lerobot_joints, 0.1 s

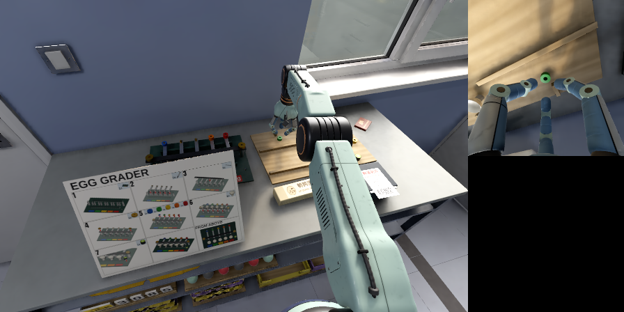R joints 16 72 25 2 76 -50, 693 -193 66, 4 -1 -100, 82 57 3, 32, tips 0 -25 147, 21 12 147, -21 12 146. Torso joints 313. Base. Head -15 48. Camera 46 190 704, 65 -17 -74, -26 -97 0
{"j1.pos": 15.5, "j2.pos": 71.9, "j3.pos": 25.3, "j4.pos": 1.5, "j5.pos": 75.7, "j6.pos": -50.3, "grip.pos": 23, "thumb_x.pos": 0.0, "thumb_y.pos": -24.5, "thumb_z.pos": 146.6, "index_x.pos": 20.6, "index_y.pos": 12.1, "index_z.pos": 146.6, "middle_x.pos": -21.0, "middle_y.pos": 12.0, "middle_z.pos": 146.2, "t1.pos": 313.0, "forward.pos": 0.0, "left.pos": 0.0, "turn_left.pos": 0.0, "pan.pos": -15.0, "tilt.pos": 48.0}

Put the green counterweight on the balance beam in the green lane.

{"j1.pos": 15.4, "j2.pos": 72.3, "j3.pos": 26.3, "j4.pos": 1.3, "j5.pos": 74.2, "j6.pos": -50.2, "grip.pos": 23, "thumb_x.pos": 0.0, "thumb_y.pos": -24.6, "thumb_z.pos": 146.6, "index_x.pos": 20.9, "index_y.pos": 12.4, "index_z.pos": 146.7, "middle_x.pos": -20.2, "middle_y.pos": 11.5, "middle_z.pos": 146.7, "t1.pos": 313.1, "forward.pos": 0.0, "left.pos": 0.1, "turn_left.pos": 0.0, "pan.pos": -15.0, "tilt.pos": 48.0}
